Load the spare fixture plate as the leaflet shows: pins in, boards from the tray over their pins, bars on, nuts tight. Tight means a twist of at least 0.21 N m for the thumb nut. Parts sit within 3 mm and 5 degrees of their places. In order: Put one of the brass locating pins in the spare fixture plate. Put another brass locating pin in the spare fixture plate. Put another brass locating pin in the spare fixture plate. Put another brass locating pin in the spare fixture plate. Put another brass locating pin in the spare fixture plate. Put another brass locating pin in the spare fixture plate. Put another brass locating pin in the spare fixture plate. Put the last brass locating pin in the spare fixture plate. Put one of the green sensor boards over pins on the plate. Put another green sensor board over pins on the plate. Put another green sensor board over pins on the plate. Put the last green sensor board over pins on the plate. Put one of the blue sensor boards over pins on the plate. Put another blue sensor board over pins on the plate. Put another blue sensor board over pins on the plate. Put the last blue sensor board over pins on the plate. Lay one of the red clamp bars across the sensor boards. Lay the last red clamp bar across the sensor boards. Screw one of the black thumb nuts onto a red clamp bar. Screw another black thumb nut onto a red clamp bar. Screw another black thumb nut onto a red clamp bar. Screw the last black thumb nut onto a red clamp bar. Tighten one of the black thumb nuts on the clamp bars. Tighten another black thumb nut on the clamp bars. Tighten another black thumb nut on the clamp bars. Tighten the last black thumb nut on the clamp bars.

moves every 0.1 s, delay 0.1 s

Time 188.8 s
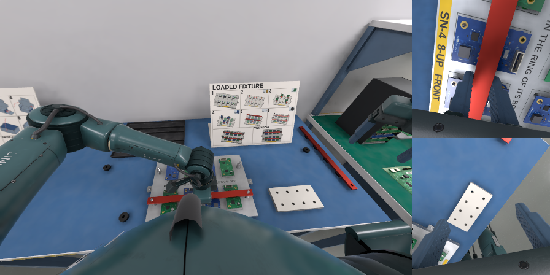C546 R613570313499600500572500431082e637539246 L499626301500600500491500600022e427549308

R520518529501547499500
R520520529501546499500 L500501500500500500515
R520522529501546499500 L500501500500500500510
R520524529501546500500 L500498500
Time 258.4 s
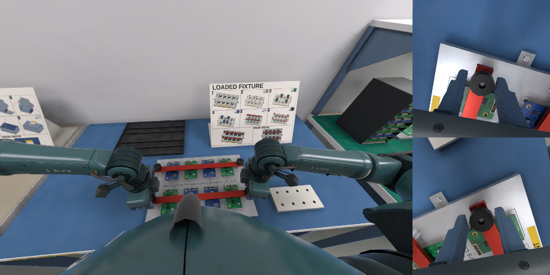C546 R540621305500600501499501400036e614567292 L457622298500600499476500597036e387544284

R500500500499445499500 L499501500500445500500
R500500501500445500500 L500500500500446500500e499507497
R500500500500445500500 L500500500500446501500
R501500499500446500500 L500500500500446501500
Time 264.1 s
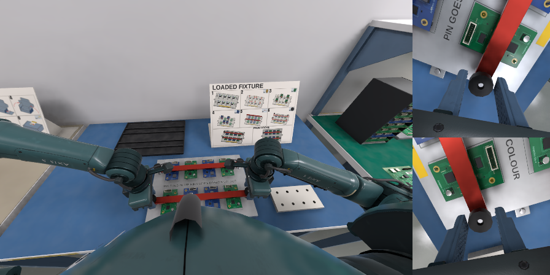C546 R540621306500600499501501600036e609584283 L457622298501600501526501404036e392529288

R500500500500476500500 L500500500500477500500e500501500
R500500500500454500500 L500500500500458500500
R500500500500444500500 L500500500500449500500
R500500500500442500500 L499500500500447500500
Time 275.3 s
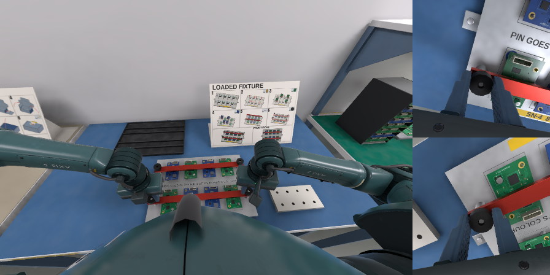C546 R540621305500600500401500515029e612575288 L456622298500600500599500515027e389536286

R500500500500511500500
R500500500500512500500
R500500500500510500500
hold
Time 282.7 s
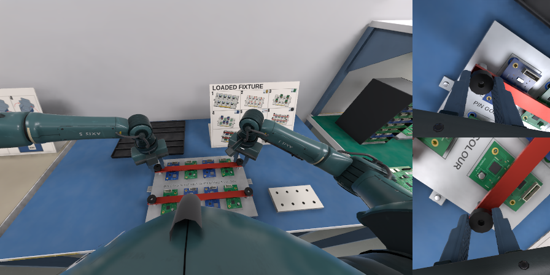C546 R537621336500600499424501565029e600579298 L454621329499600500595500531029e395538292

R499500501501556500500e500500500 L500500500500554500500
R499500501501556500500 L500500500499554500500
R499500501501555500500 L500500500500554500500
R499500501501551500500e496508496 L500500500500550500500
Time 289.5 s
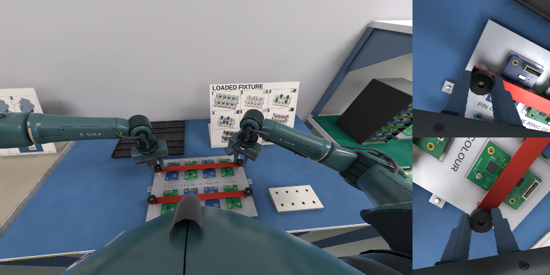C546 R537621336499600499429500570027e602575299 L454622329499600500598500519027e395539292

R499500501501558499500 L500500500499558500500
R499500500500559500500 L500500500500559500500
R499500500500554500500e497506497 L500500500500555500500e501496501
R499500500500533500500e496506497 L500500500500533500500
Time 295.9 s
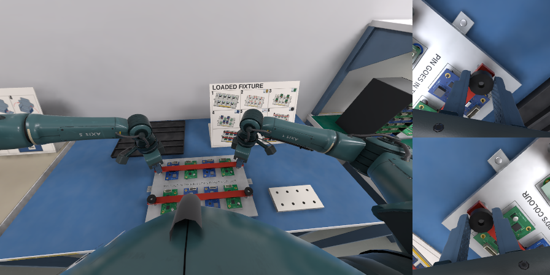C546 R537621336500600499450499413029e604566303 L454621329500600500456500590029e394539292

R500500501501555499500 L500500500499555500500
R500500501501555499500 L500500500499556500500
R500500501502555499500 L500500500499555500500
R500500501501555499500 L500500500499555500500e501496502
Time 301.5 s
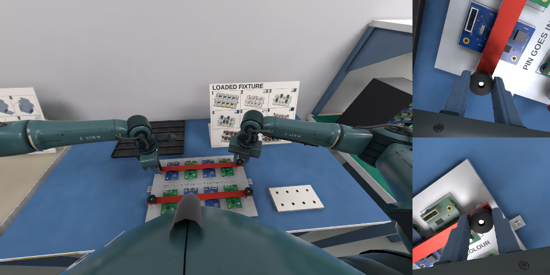C546 R537621336499600500596501474029e605560304 L454622329500600501520501402028e393544290

R500500500500527500500 L500500500500545500500
R500500500500533500500 L500500500500554500500
R500500500500535500500 L500500500500556500500e502496502
R500500500500534500500 L500500500500556500500
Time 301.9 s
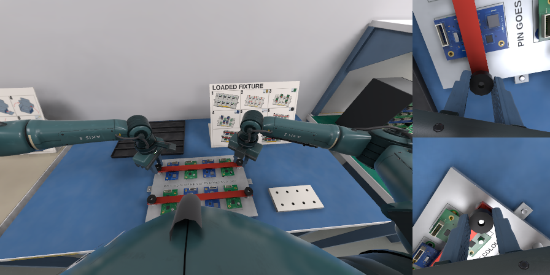C546 R537621336500600500578500438029e605561304 L454622329500600501456501410028e393543290

R500500500500534500500 L500500500500557500500
R500500500501534500500 L500500500500557500500
R500500501501534500500 L500500500500556500500e502494502
R500500501501534500500 L500500500500556500500
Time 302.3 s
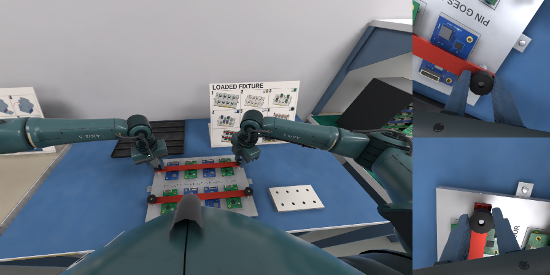C546 R537621336500600500543500410029e604563304 L454622329501600500406501465028e393542291

R500500501501534500500 L500500500500556500500
R500500501501533500500 L500500499500556500500
R500500501501533500500 L500500499499556500500
R500500501501534500500 L500500499499556500500e502496502
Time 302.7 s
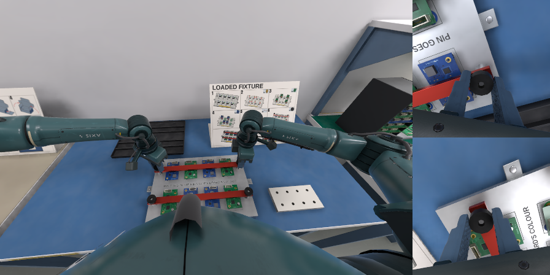C546 R537622336501600500487500401029e604565303 L454622329500600500417500556028e394541291

R500500501501534500500 L500500500499556500500
R500500501501534500500 L500500500499556499500
R500500501501534500500 L500500500499556499500
R500500501501534500500 L500500500499556500500e501496502
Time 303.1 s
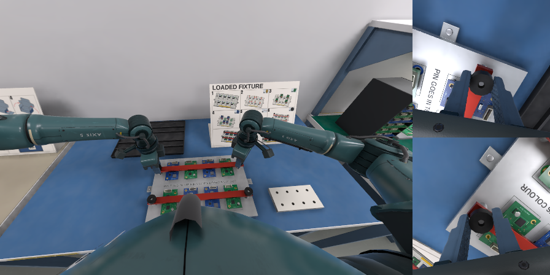C546 R537622336500600499445500417029e603567302 L454622329500600500477500597028e394540292

R500500501501535500500 L500500500500555500500
R500500501501537499500 L500500500500550500500
R500500501501539499500 L500500500500544500500
R500500501501536499500 L500500500500537500500
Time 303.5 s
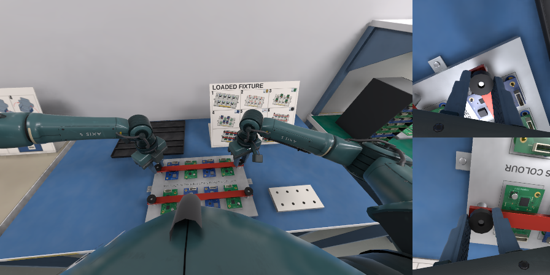C546 R537621336500600499407500464029e603570301 L454622329500600500561500579028e395539292

R500500501501532499500e499501500 L500500500500532500500e501496501
R500500501501526499500 L500500500500527500500
R500500501501521500500 L500500500500521500500
R500500501501513500500 L500500500500512500500
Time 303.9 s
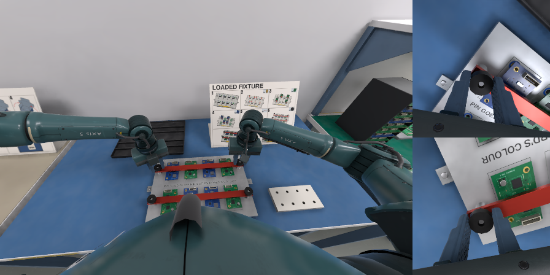C546 R537622336500600499400500504029e603571301 L454622329500600500588500547028e395538292

L500500500500505500500
hold
hold
R500500500500500500514
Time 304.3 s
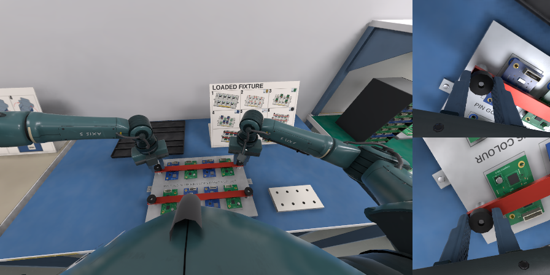C546 R537622336500600499401500515029e603572301 L454622329499600500593500538028e395538292

R500500500500500500505
R500500500
hold
R500500500500498499500
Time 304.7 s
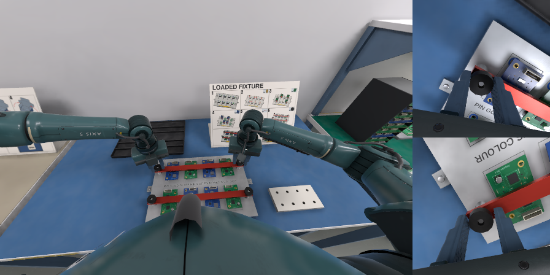C546 R537621336500600499401500516034e603572301 L454622329500600500593500538028e395538292

R500500500500493499500
R500500500500488500500
R500500500500491501500
hold
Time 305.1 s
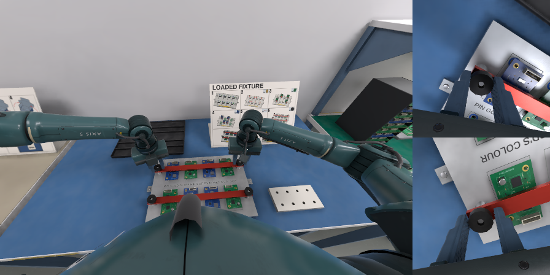C546 R537622336501600499400501504034e602571301 L454622329500600500593500538028e395538292

hold
hold
R500500500500500500466
hold
hold
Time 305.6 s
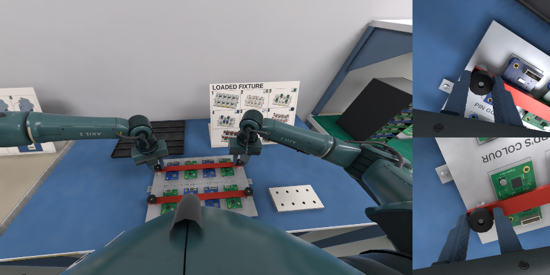C546 R537622336500600499400500503030e603571301 L454622329500600500593500538028e395538292

hold
R500500500500503500500 L500500500500503500500
R500500500500509500500 L500500500500509500500
R500500500500514500500 L500500500500514500500
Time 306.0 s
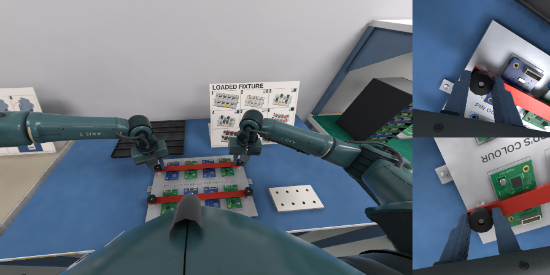C546 R537622336500600499400500506029e603571301 L454622329500600500594500535028e395538292

R500500500500516500500 L500500500500515500500
R500500500500513500500 L500500500500512500500
hold
hold
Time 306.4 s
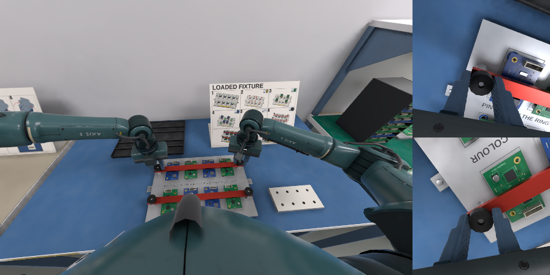C546 R537622336500600499403500524029e602572300 L454622329500600500598500519028e395538292

R499500500500504500500
R499500500500507500500
R499500499500507500500
R499500499500507500500
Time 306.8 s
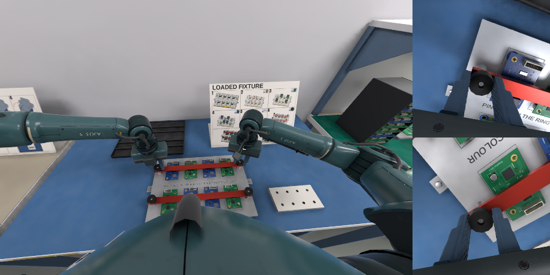C546 R537622336500600499405500530029e602572300 L454622329500600500598500518028e395538292

hold
hold
R500500500500500500514 L500500500500501500515
R500500500500500500510 L500500500500501500510
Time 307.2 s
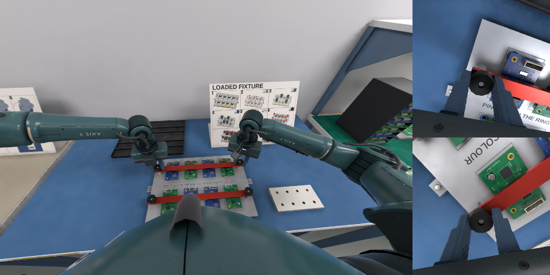C546 R537622336500600499406501535028e602573300 L454622329500600500598500518028e395538292

hold
hold
R500498500 L500498500
R500490500 L501490500
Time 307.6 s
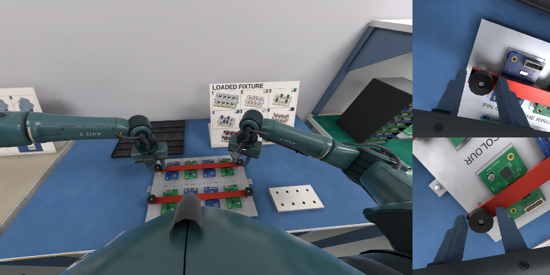C546 R537621336500600499406501535038e602573300 L454622329500600500598500517038e395538292

R503480499 L506482501
R514470494 L524481502500498500500
R526464489 L544484503499497500500
R538466483 L555488504500497500500e542495527
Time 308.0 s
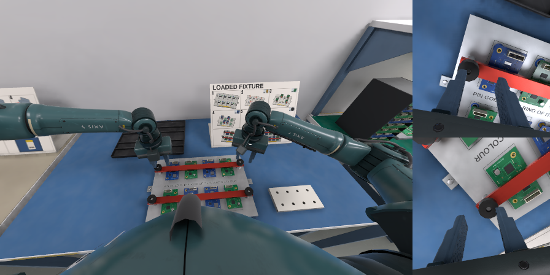C546 R541611334500600500406500535038e605569300 L461615329500600500598500519038e398535294

R547470479 L560491505500496500500e549496527
R551475477 L561493505500496500500
R552478477499501500500 L561496504500496500500
R553481476 L562497504500496499500
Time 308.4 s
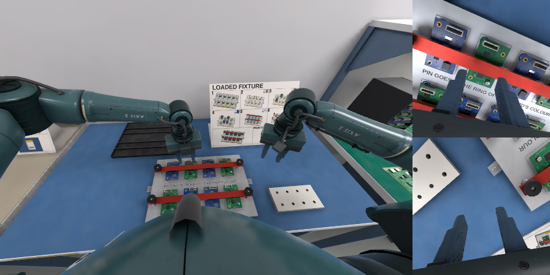C546 R562598325500600500406500535038e621559288 L487611332499600500597501525038e417534305

R553483475 L561498505500496499500
R554485475 L561499505501496499500
R555487475 L561501505501496500500
R554490475 L560504505500497500500
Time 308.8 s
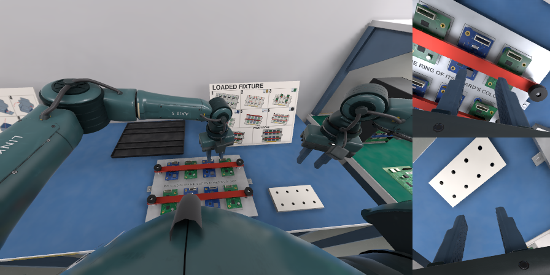C546 R585591315500600500407500536038e635542263 L514611334500600500595500531038e442537311

R552494476e498458444 L557507505500497499500
R541500481500500500500e495472458 L542511503501497499500
R528505487 L526513502
R514504494 L511510503
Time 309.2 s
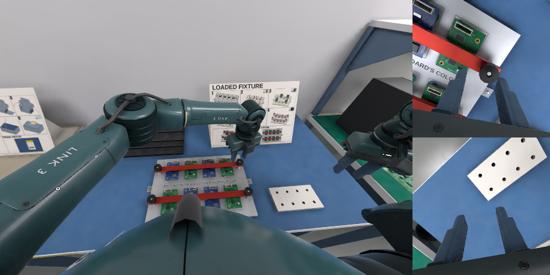C546 R605590306500600500406500535038e635524239 L536614335500600500594500535038e466543308

hold
hold
R500500500500500500500
hold
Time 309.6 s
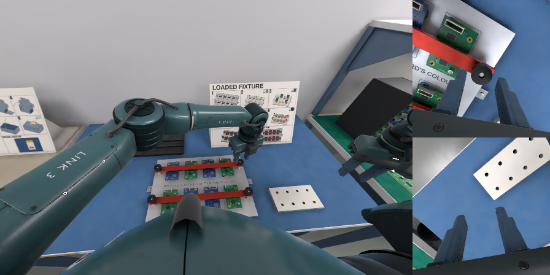C546 R607591305500600500406500535038e635522236 L538616336500600500594500535038e470544306

hold
L500503501500498500500
L500507501500497500500
L500512500
L500513500
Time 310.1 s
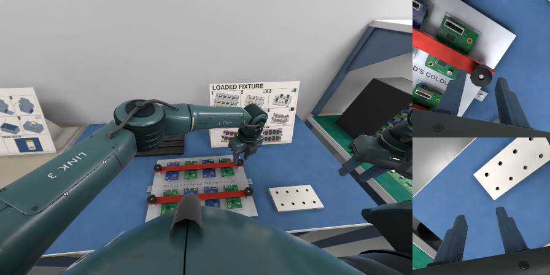C546 R607591305500600500406500535038e635522236 L537617336500600500593500537038e470545306

L500510500
L500505501
L500502500
L500501500
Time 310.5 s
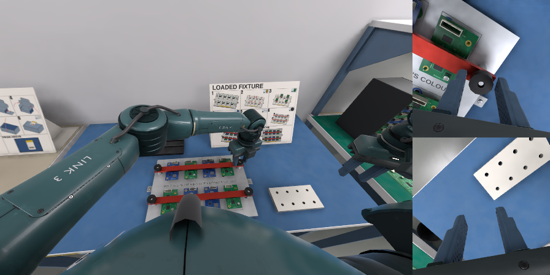C546 R607591305500600500406500535038e634522236 L538622336500600500593500537038e471548306

hold
L500500500500500500462
hold
hold
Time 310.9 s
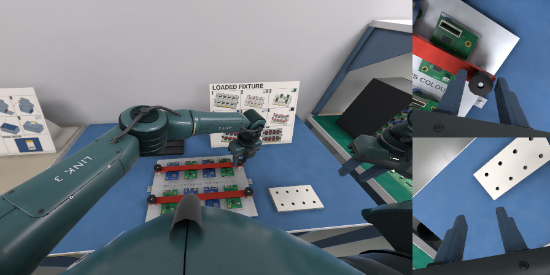C546 R607591305500600500406500535038e634522236 L538622336500600500593500537038e471548306

hold
L500500500500501500500
L500500500500506500500
L500500500500511500500
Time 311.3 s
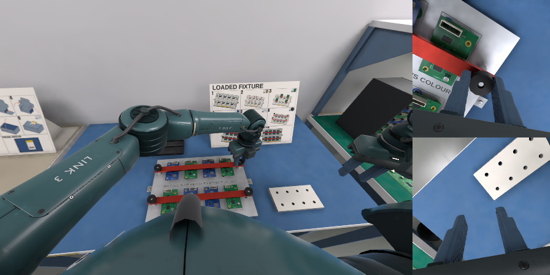C546 R607591305500600500406500535038e634522236 L538622336500600500593500537028e471548306

L500500500500513500500
L500500500500513500500
L500500500500508500500
hold
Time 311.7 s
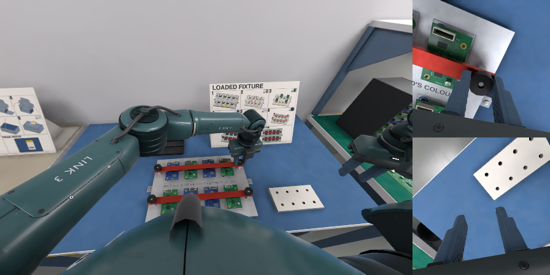C546 R607591305500600500406500535038e635522236 L538622336500600500598500521027e471548306

L500500500500502500500
hold
hold
L500500500500501500515
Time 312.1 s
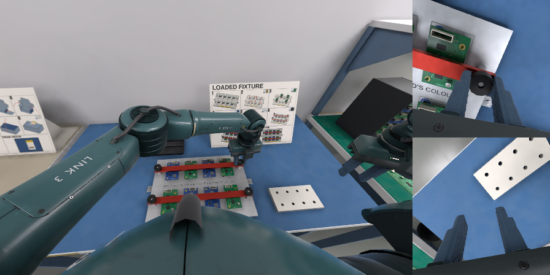C546 R607591305500600500406500535038e635522236 L538622336500600500598500518027e471548306

L500500500500501500511
hold
hold
L500498500
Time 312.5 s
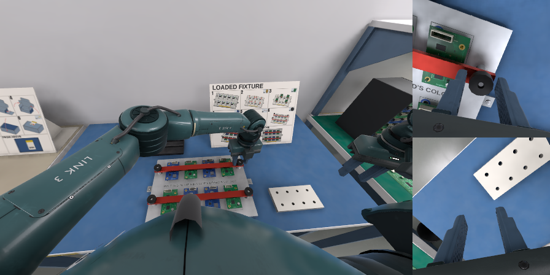C546 R607591305500600500406500535038e634522236 L538622336500600500598500517038e471548306

L500490500
L497481499
L486474497
L472471493
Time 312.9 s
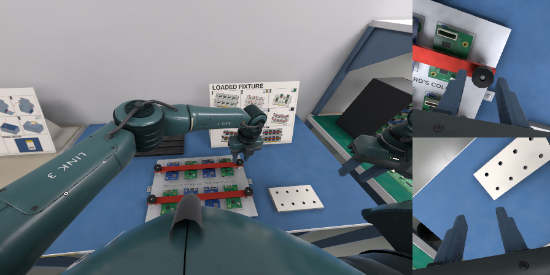C546 R607591305500600500406500535038e634522236 L536616336500600500598500517038e470545306

L458473490
L449477487
R500500500 L445481485e442478502
L444485485
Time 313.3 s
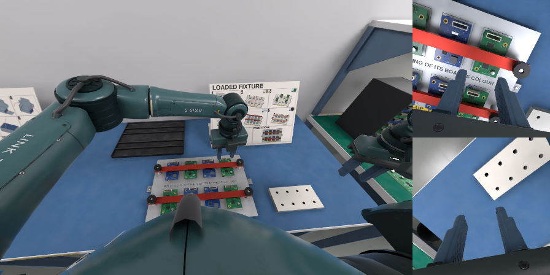C546 R607591305500600500406500535038e635522236 L517605331500600501598499517038e449536310

L443487485
L443488485
L442489485
L442491485
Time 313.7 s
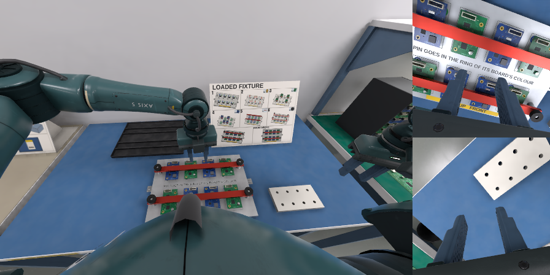C546 R607590305500600500406500535038e634522236 L493599324501600501598499517038e424528307

L442492484e448492473
L442492484e447492467
L442492485e451496463
L442493485
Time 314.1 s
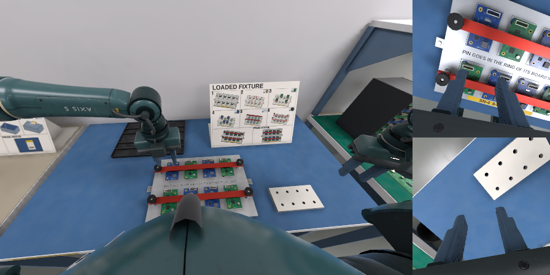C546 R607591305500600500406500535038e634522236 L468595317501600501598499517038e400525295

L442494485
L442494484
L442495484
L444495485
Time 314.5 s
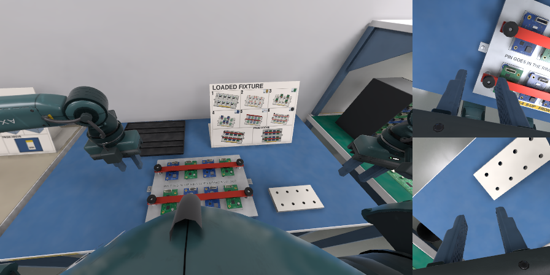C546 R607591305500600500406500535038e634522236 L442592310501600500598499517038e380527274

L456496488
L469498492
L484500496
L494500499
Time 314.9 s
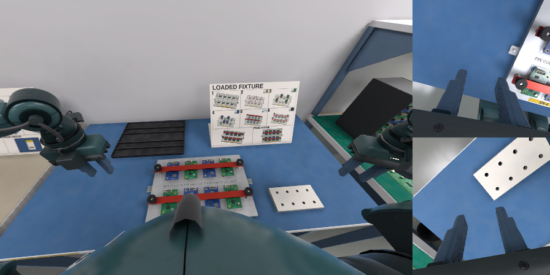C546 R607591305500600500406500535038e635522236 L427591306501600500598499517038e371531255

hold
hold
hold
hold
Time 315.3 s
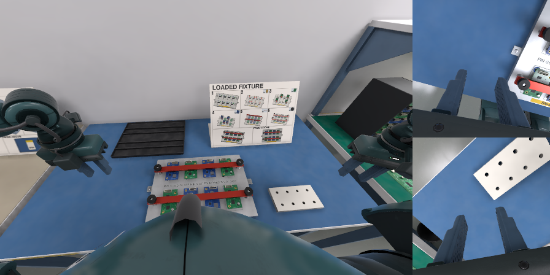C546 R607591305500600500406500535038e635522236 L425591306500600500598500517038e371531254

hold
hold
hold
hold
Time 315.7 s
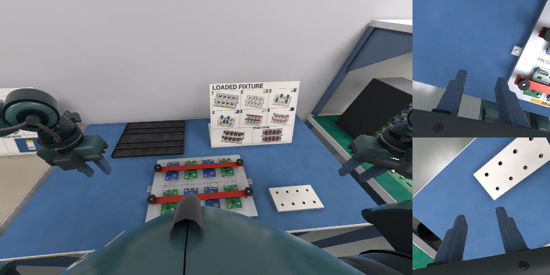C546 R607591305500600500406500535038e635522236 L425591306500600500598500517038e371531254

done
